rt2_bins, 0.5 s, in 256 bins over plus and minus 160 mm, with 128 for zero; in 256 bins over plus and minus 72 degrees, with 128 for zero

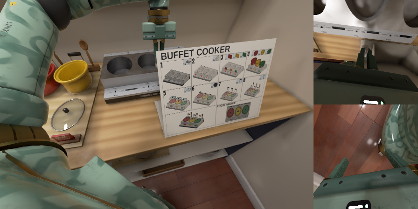R 83 -324 362, -26 0 -97, -1 100 0, 110. L 552 243 1035, -17 -11 -98, 59 -81 0, 9. Base. Head 30 50. Camera 180 38 1263, 55 32 -77, 50 -87 0

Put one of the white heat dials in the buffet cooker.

0 128 128 128 128 128 128 0 128 128 128 128 128 128 255 143 105 117 128 128
